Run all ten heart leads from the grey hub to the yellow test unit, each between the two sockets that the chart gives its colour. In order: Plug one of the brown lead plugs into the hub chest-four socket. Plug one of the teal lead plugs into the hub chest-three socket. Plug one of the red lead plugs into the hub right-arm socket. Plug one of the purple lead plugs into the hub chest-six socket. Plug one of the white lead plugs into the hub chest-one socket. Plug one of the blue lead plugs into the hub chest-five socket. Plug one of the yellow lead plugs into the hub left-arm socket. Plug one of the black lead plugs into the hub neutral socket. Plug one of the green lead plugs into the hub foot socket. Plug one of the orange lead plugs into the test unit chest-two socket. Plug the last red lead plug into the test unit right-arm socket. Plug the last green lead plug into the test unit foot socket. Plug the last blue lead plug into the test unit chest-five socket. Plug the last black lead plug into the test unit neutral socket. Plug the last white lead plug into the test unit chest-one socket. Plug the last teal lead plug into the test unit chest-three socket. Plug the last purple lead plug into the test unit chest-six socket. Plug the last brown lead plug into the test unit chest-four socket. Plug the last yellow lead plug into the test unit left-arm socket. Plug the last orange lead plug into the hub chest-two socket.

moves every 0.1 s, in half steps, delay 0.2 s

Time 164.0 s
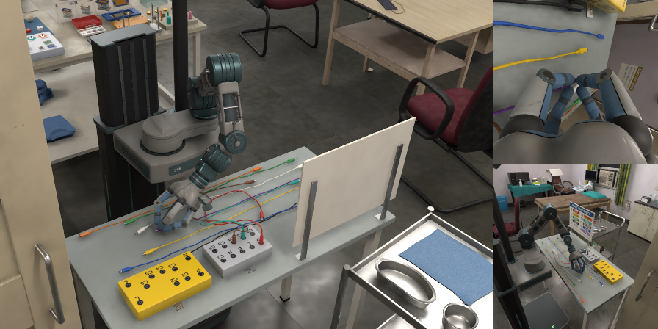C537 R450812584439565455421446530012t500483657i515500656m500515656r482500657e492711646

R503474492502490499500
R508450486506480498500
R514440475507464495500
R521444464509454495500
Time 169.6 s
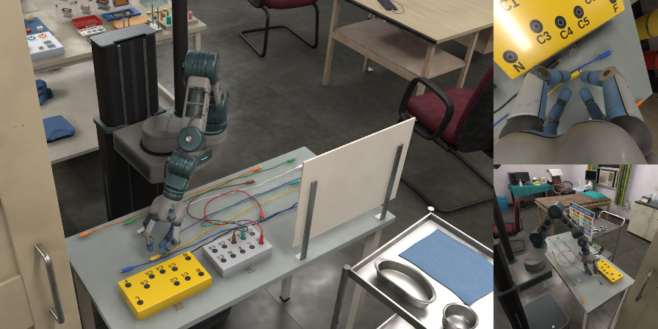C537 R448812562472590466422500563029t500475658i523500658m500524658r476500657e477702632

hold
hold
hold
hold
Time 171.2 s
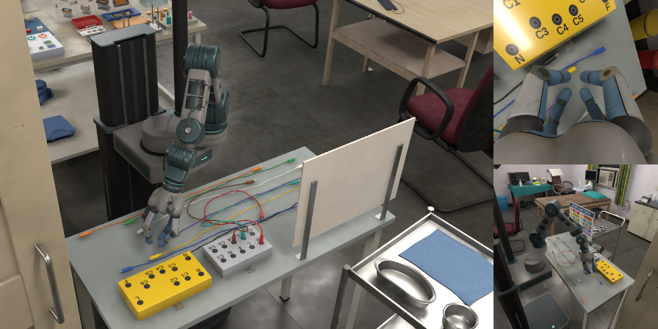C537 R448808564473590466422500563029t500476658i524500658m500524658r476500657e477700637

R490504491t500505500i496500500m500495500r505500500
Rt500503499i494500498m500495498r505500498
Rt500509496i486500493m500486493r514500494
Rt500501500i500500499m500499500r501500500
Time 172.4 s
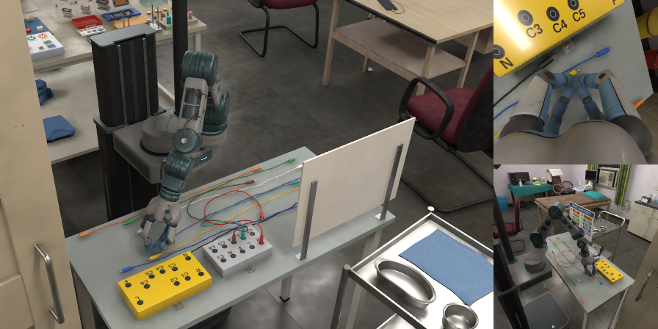C537 R446816562472590466422500563012t500484657i516500658m500516658r484500657e476703631

R469508525t500496502
R467500526t500499501
R476492520t500492500i508500500m500508500r490500500
R490480508r491500500
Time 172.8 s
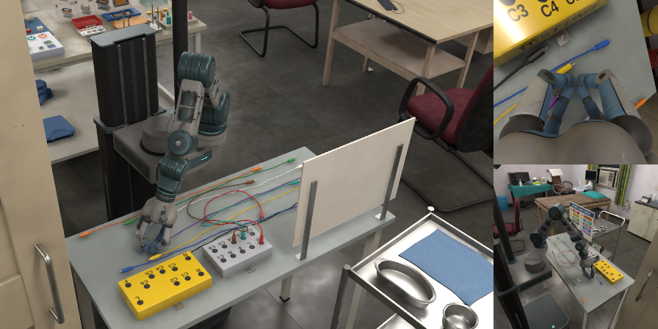C537 R441819566473590466422500563013t500484658i516500658m500516658r485500657e473703630

R508464499m500507500
R527448498
R529454497
R517476500
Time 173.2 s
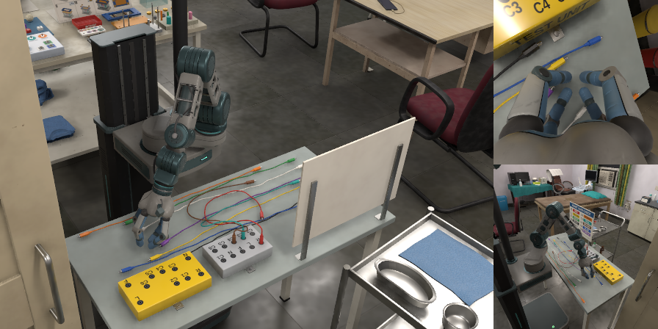C537 R441813567473590465422500563027t500477657i523500658m500523658r476500657e473701634

hold
R499500498
hold
hold
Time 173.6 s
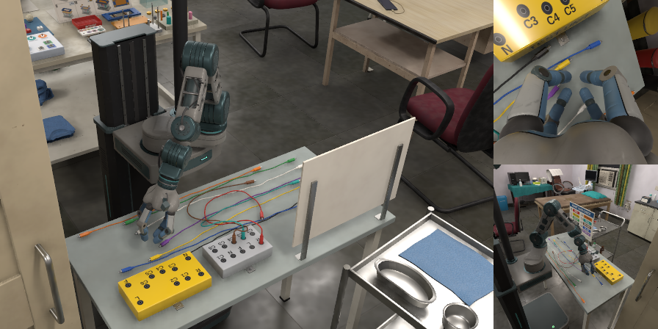C537 R444809567473590466422500563029t500476657i524500658m500524658r476500657e476699638

R503488501498490507500
R505474507496480517500
R511468517495472526500
R516470524493468531500
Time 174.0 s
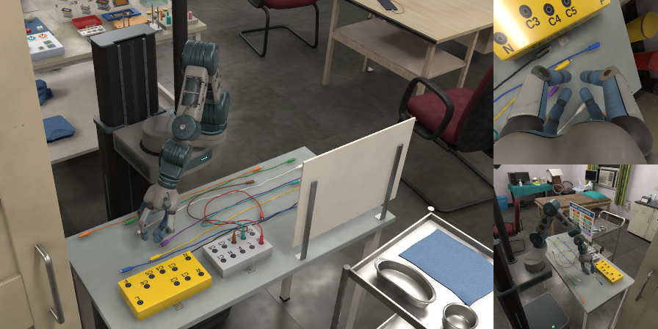C537 R444807567471589464419498559029t500476657i524500658m500524658r476500657e476698639

R520478529494466534500
R524486534497466536500
R526494533499466537500
R524502536501468536500e520510529
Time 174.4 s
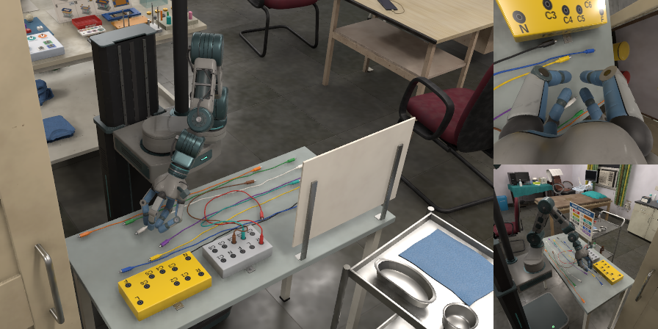C537 R447801572462579452410481539029t500476657i524500658m500524658r476500657e480696648

R525510537504470537500e524516519
R526514539504472537500
R522520530504478528500
R517524521503486518500e522526496
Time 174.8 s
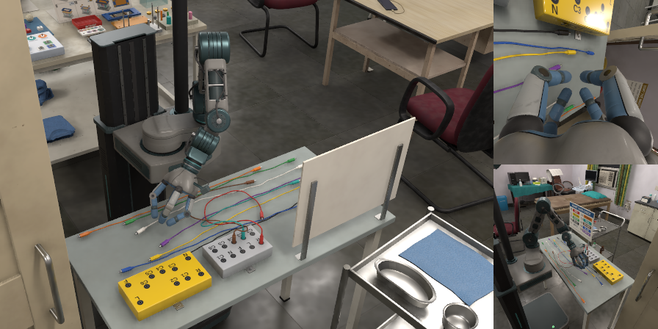C537 R452801580455569444412456517029t500476657i524500658m500524658r476500657e484698654

R509518512502492510500
R502508506
R500502500
hold
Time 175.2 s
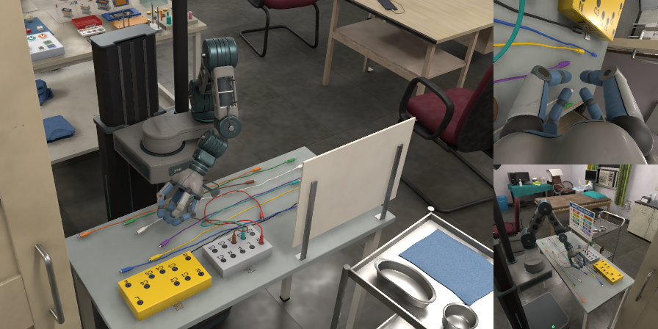C537 R455805583452564440416446508029t500476657i524500658m500524658r476500657e489702654

hold
R497508486
R493520471500502500500
R490534459
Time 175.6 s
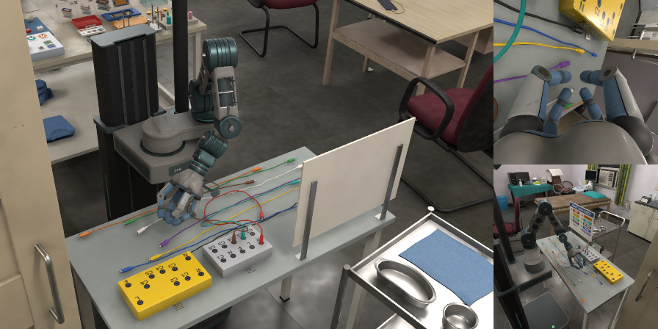C537 R455805583452565440416446508029t500476657i524500658m500524658r476500657e489702654

R490544459
R493542471497500499500
R496534484
R500522494
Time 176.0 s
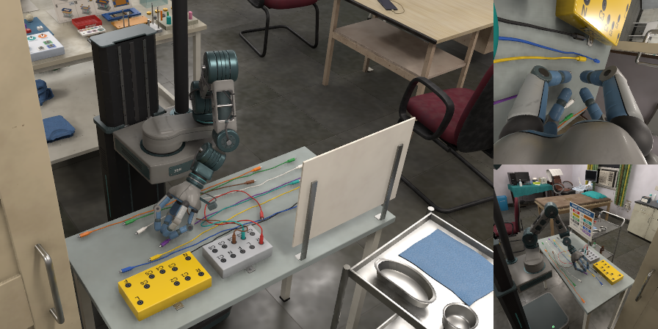C537 R453813575452565441417446509029t500476657i524500658m500524658r476500657e490707643

R499514498500500500500t500505500i494500500m500494500r505500500
R500508500
Rt500505500i494500500m500494500r505500500
R500504500t500504500i496500500m500496500r505500500
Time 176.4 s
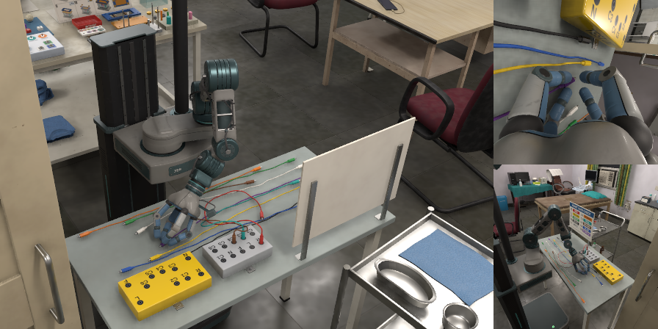C537 R453817574452564440416446510024t500479657i521500658m500522658r478500657e491712638

R500504500t500502499i496500498m500496498r504500498
R500504500t500503499i494500498m500494498r505500498
R500504500t500503499i495500498m500495498r505500498
R500504500
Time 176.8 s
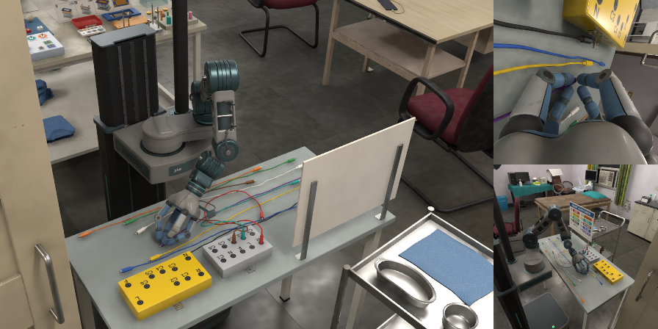C537 R453818574452564440416446510014t500482657i516500657m500516657r482500657e491712637

R500504500t500503499
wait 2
R500500500
R500496500
R499490498
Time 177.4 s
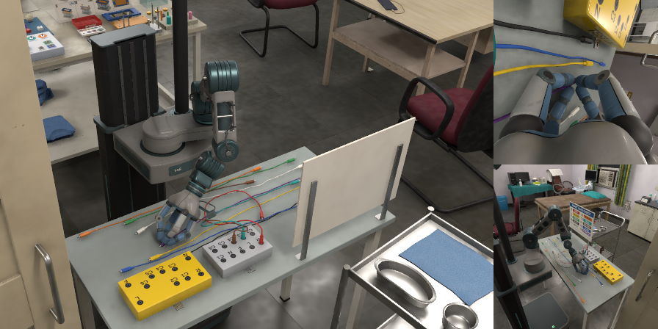C537 R453818574452564440416446510010t500483657i512500656m500513656r482500657e491712637

R499480498
R500470500
R499466503
R498476501
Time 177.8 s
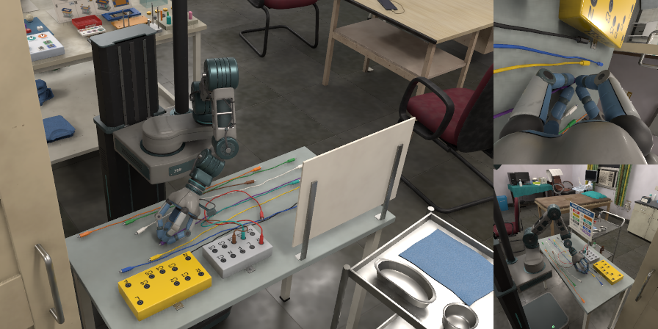C537 R453815574452564440416446510010t500483657i512500656m500513656r482500657e491711639

hold
hold
hold
hold
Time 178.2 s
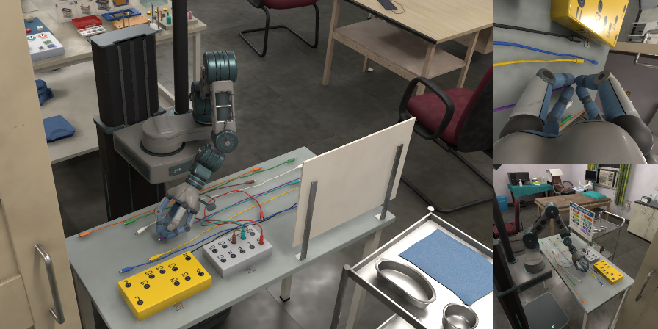C537 R453811574452564440416446509010t500483657i512500656m500513656r482500657e490707642

R505472496502492499500
R506444489504480500500
R514430480506466500500
R522434468507456497500t500499501i504500502m500503502r500500501
R530442456506450498500
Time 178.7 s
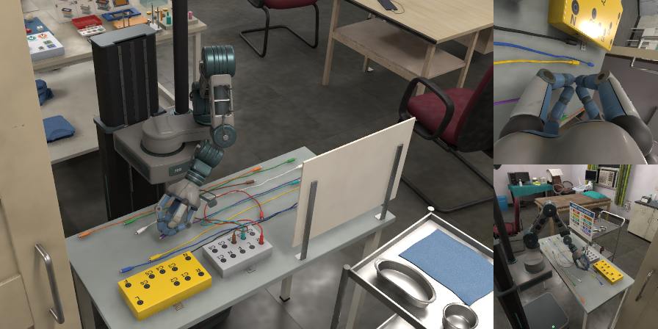C537 R454806573456565438416446503009t500485657i512500656m500512656r484500656e487703647

R534454450502448499500m500503501
R541470446497448499500e469498508
R546488446496448500500
R547524456493452498500
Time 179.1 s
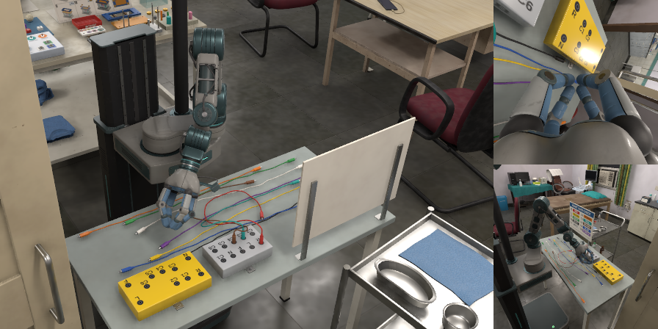C537 R460794565478568430420447474012t500484658i515500657m500515657r484500657e480695657

R543560468493460498500
R528572489497476497500
R512564508499490496500
R504544511
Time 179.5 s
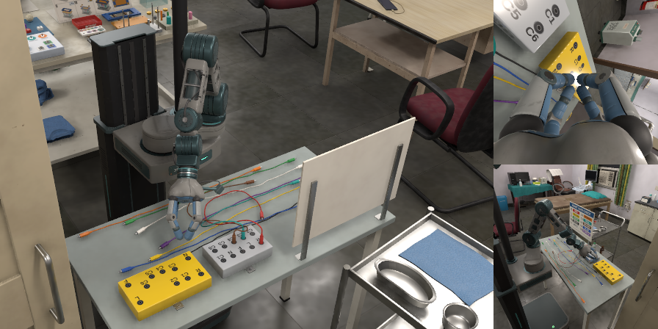C537 R471798555502565424432445451013t500484658i516500658m500516657r484500657e474699649

R500526506
hold
R500504500
hold
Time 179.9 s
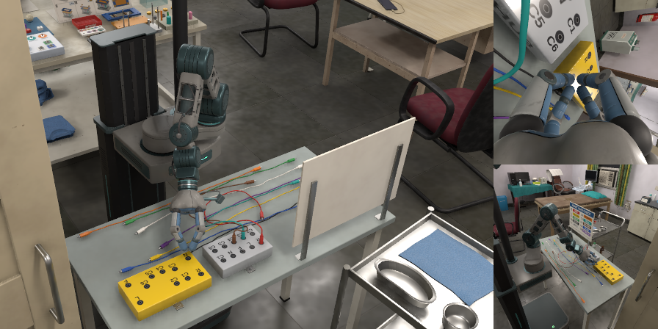C537 R472807556507564424434446448013t500484658i516500658m500516657r484500657e471704643

hold
hold
R498486501503510492500
R496472501506522483500
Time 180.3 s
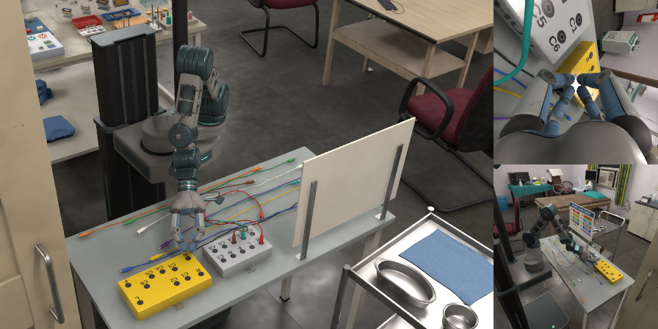C537 R472808556507564424434446448013t500484658i516500658m500516657r484500657e471704642

R488466502510532475500
R480466503513540472500
R470472505513546472500
R466478507511548472500
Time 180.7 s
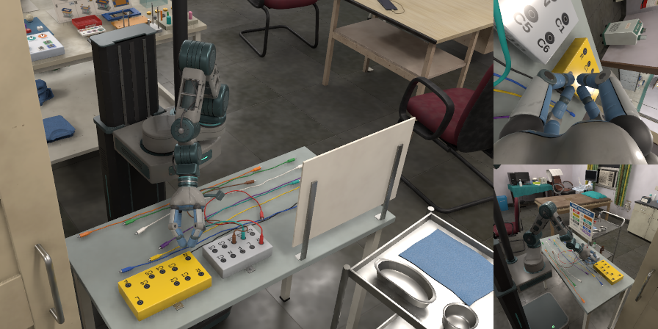C537 R471803557504567425422455456013t500484658i516500658m500516657r484500657e473701646

R465488505511548474500
R464494505512548476500
R465500505513548478500
R465504505513550478500
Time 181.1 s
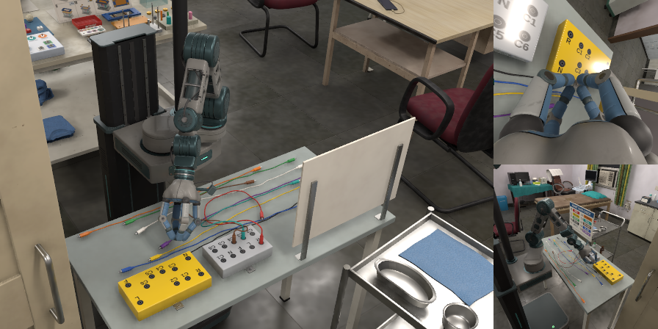C537 R464799558494573432404476483013t500484658i516500658m500516657r484500657e476697649

R465506505512550480500
R465508505512550482500
R467510504511552483500
R467514504511552485500
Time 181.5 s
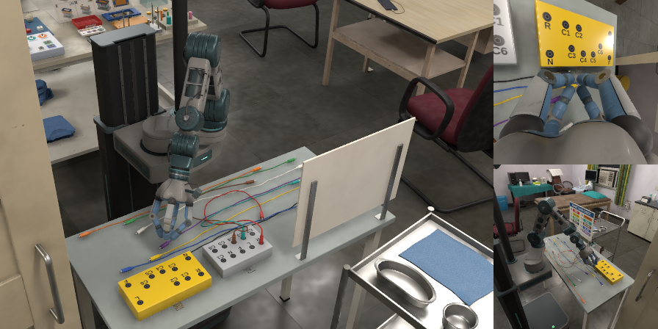C537 R456800560484580443402492517013t500484658i516500658m500516657r484500657e477696647

R465520505512552487500e499516464
R465524505513550489500e497522458
R472528504510540492500
R479530502505526496500
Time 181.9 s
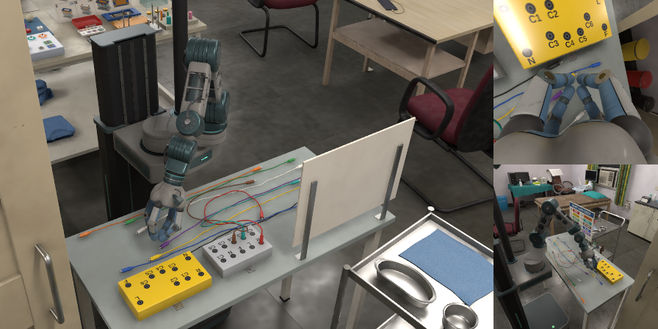C537 R449803561474587458414500552013t500484658i516500658m500516657r484500657e477698640

R490520502502512499500
R496508501
hold
hold
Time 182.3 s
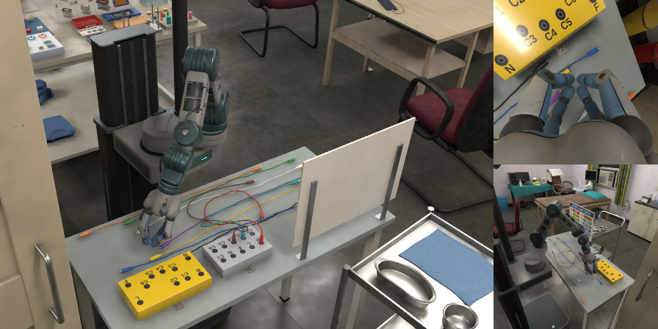C537 R444808562470590468427500569013t500484658i516500658m500516657r484500657e477701634

hold
R500524500
R500548500
R500552500
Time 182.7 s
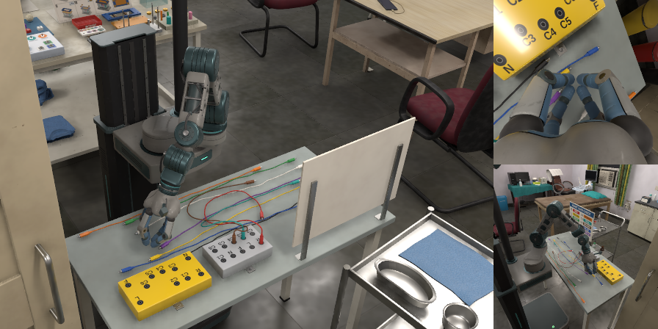C537 R444809562470590468427500568013t500484658i516500658m500516657r484500657e477701634

R501536497
R510518492
R519506482
R524502478
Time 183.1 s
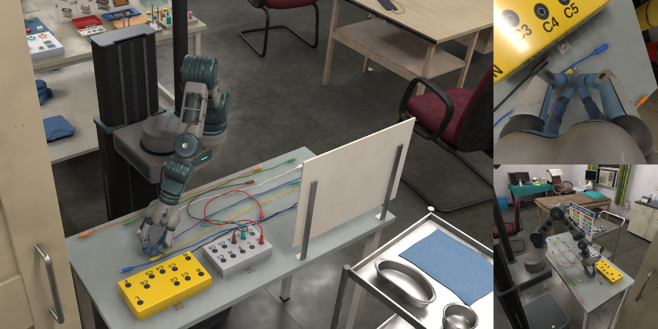C537 R445818562470590468427500569012t500485657i516500658m500516657r484500657e476705628

R523500481t500493500i506500500m500506500r494500500
R513488489t500488501i508500500m500508500r492500500
R501472502t500488500
R492454518
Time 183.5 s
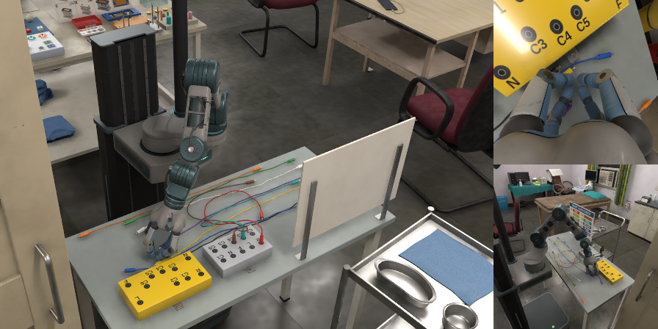C537 R449818558470590468427500568018t500482657i519500658m500518657r482500657e478706626

R493450531t500499500
R496464523t500503500
hold
Rt500502500
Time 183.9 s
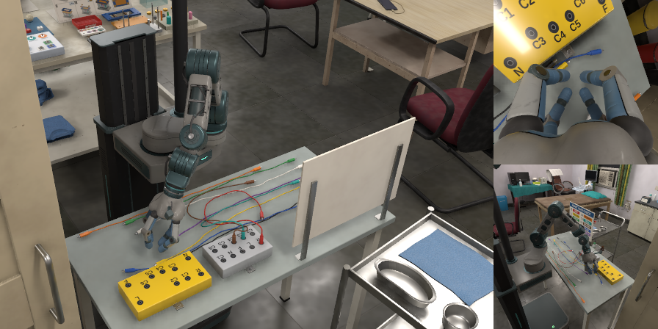C537 R448809562470590467427501568031t500473657i524500658m500524657r476500657e478701632

hold
hold
R501486504498492507500
R503472507496482517500
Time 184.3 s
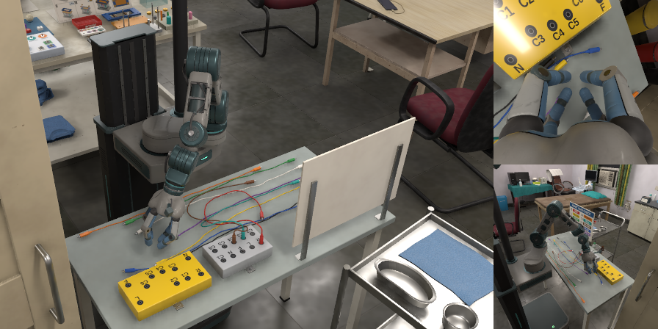C537 R448808562470590468427500568029t500476657i524500658m500524657r476500657e478701634

R509466518495472526500
R515468527495466532500
R517478534496464534500
R520486540498466535500
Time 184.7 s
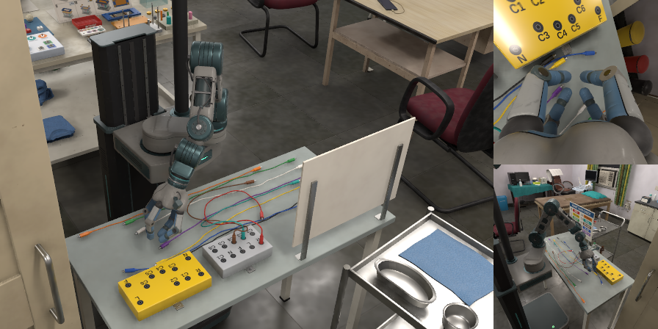C537 R449803564464584460418492557029t500476657i524500658m500524657r476500657e480699639

R518494542502468538500
R520502541504468539500
R521512543508470538500
R520516541508472538500
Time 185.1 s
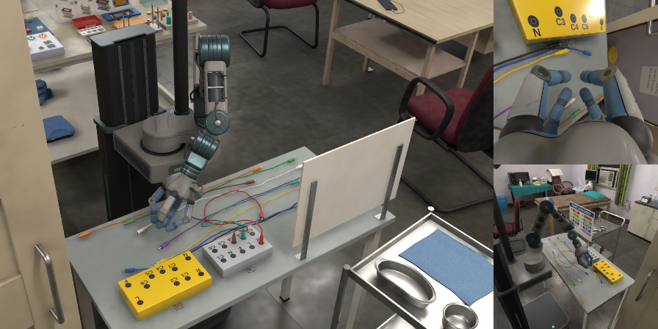C537 R453800572455574450412469535029t500476657i524500658m500524657r476500657e485697649

R517522534507478529500
R514526525505486518500
R505518513503494507500
R502510506501498504500
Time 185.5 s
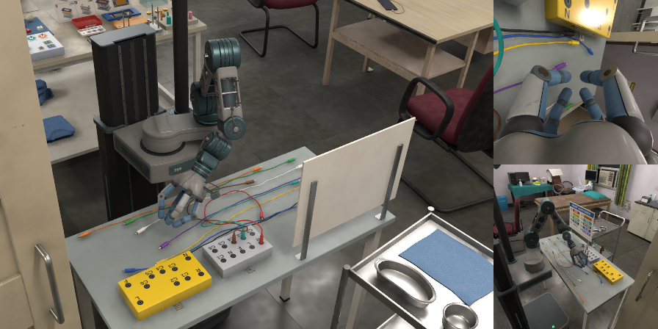C537 R457803580448565445416448517029t500476657i524500658m500524657r476500657e491701650

hold
hold
hold
R493510488e498510490
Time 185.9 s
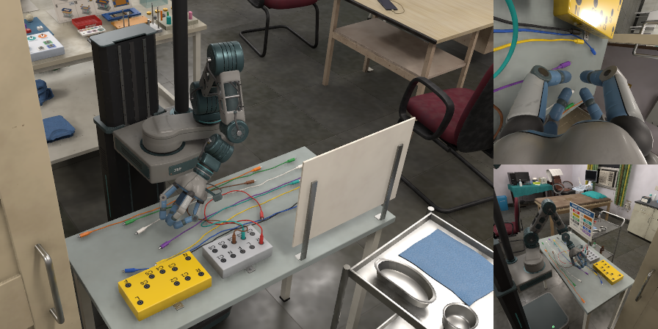C537 R457805581448564444417446515029t500476657i524500658m500524657r476500657e493703648

R487520473
R485534461500498500500
R483542457500496500500
R486542469
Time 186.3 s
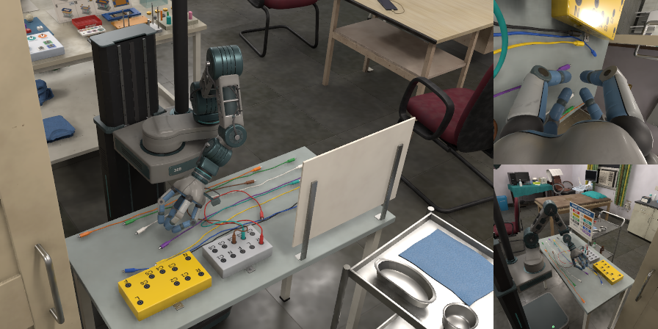C537 R455808577448564444417446515029t500476657i524500658m500524657r476500657e493705646

R492534484499496498500
R499522496
R500512500t500504500i494500500m500496500r505500500
R500508500
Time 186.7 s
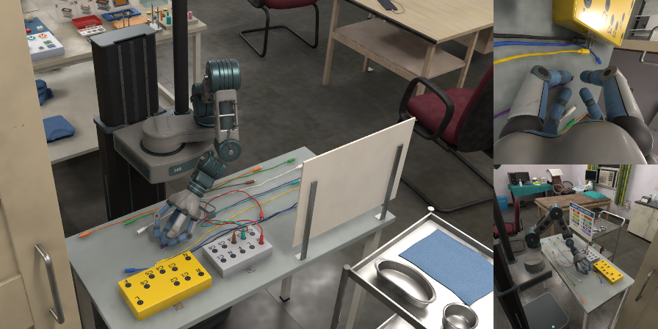C537 R453816572449565443417446513029t500476657i524500658m500524657r476500657e492710635

R500506500t500505500i494500500m500496500r505500500
R500504500t500505500i496500500m500495500r505500500
R500504500t500501500i498500499m500499500r502500499
Rt500503498i494500497m500495498r506500497
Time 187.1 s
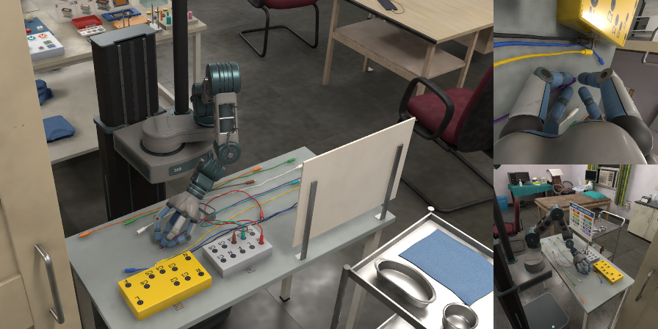C537 R453818572449565443417446513020t500480657i518500658m500520657r481500658e492712634

R500504500
R500504500t500503499
R500504500
hold
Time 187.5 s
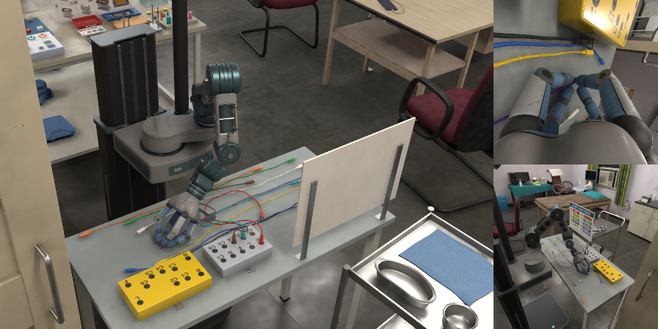C537 R453818572450565443417446513014t500482656i513500655m500515656r483500657e493712633

R500504500500500500500
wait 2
R500500500
R500496500
R500488500
R500480500
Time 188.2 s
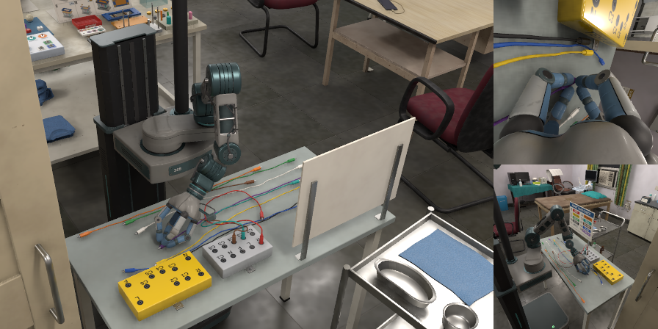C537 R453818572450564442417446513013t500482657i512500655m500515655r483500657e493712633

R500470500
R500466500
R499476498
hold
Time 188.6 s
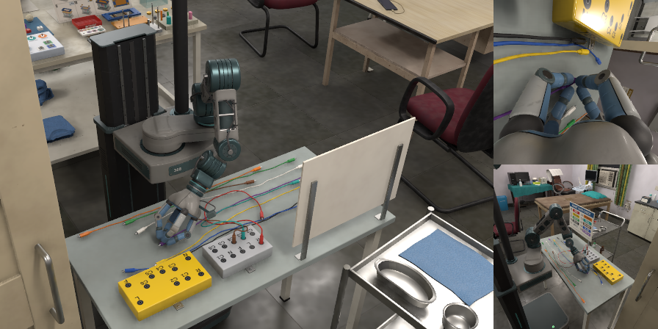C537 R453814572450564442417446513014t500482657i512500655m500515655r483500657e492709636

hold
R500500500
hold
R502484499500496500500
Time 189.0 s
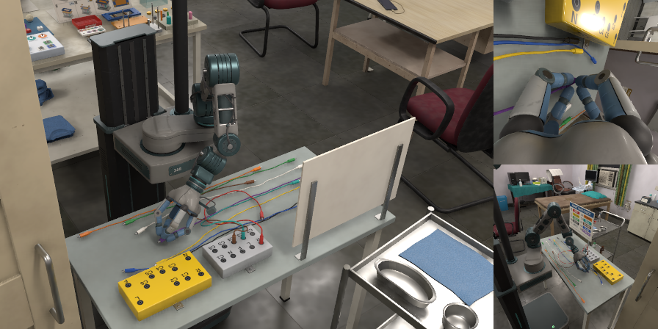C537 R453811572450565443417446513014t500482657i512500655m500515655r483500657e491707638

R504460494502486499500
R508440488506472500500
R515432477508460499500
R524436467506450498500
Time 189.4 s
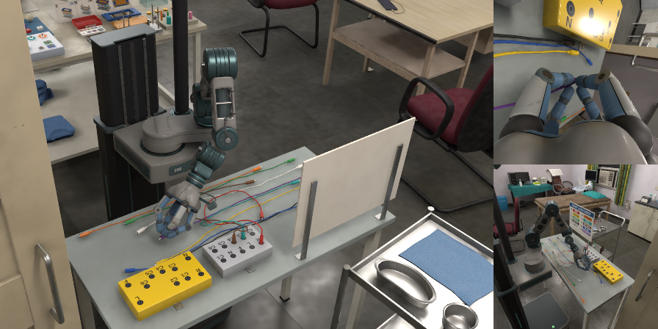C537 R454806571454565440416446506014t500482657i512500655m500515655r483500657e490704642

R531446458504446499500
R537458451500446500500
R546474448497446499500
R549504453495448498500e470512473
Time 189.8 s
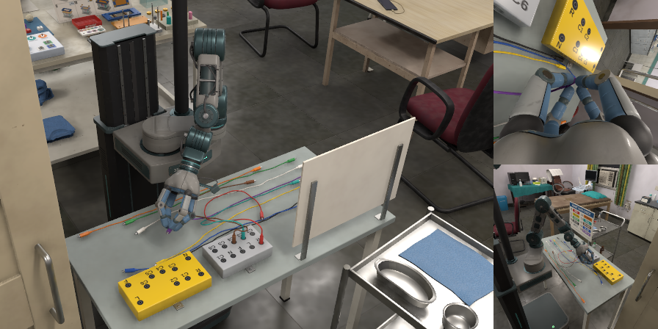C537 R460794564477568430419447475013t500482657i512500655m500514655r483500657e482695654

R547544465492452497500
R537568484492464497500
R520570503
R507556512499494498500
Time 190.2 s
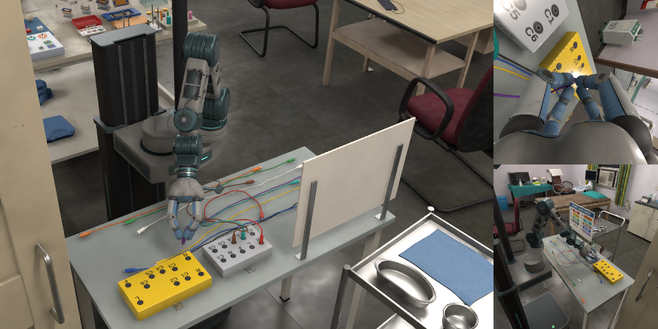C537 R470798555502565424432446451013t500482657i512500655m500514655r483500657e476697649

R502536510
R499518503
R500508500
hold
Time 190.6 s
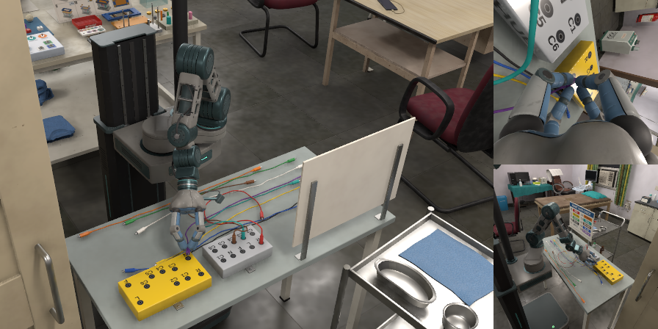C537 R472807556507564424434446448013t500482657i512500655m500514655r483500657e471702640

hold
hold
Rt500502499i500500501r504500499
Rt500499500i505500502m500503501r500500499
